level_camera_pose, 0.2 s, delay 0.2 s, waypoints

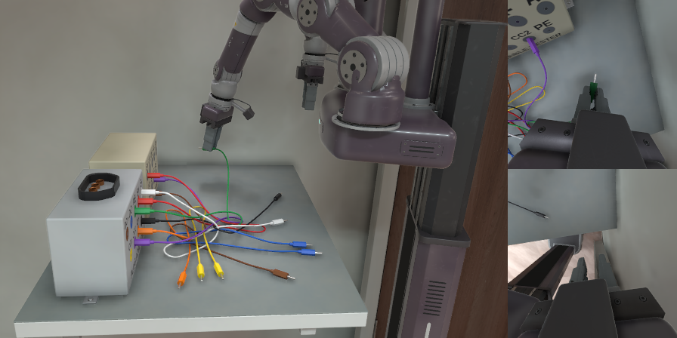R 177 291 1385, -4 100 -1, -12 1 99, 25. L -112 394 1266, -22 97 12, 46 -1 89, 12. Base. Camera 524, 1 34 94, 100 -4 0
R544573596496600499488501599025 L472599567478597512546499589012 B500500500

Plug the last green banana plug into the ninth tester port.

L466599563472596505517500598000
